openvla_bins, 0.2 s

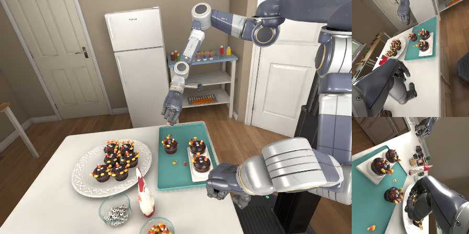R -23 29 821, -32 86 39, 4 43 -90, 1, tips 18 34 106, 18 57 108, 6 44 68, -10 42 60, -21 40 55. L 130 201 475, 9 85 52, 62 36 -70, 9, tips 18 -30 106, 18 -65 108, 7 -43 74, -10 -40 66, -22 -39 59. Base. Camera 575, -10 -85 -52

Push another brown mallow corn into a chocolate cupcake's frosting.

133 128 117 122 180 142 1 128 128 128 128 128 128 128 128 128 128 128 128 128 128 128 128 128 128 128 128 128 25 128 128 128 128 128 128 128 128 128 128 128 128 128 128 128 128 128 128
